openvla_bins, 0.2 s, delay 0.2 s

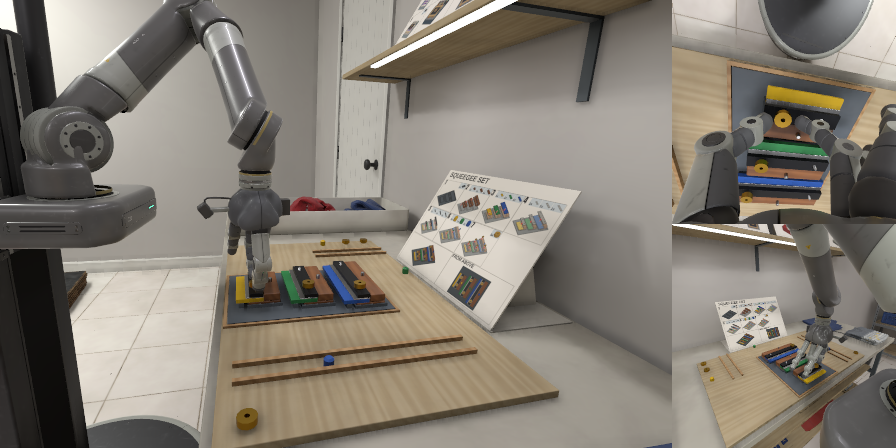R -158 100 715, -6 96 28, -38 -28 88, 30, tips 0 -28 176, 30 123 158, 0 25 178, -30 123 159. Base. Camera 341, 4 -97 -23

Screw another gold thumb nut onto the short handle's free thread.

131 122 113 128 103 121 53 128 128 128 128 128 128 128 128 128 128 128 127 128 128 128
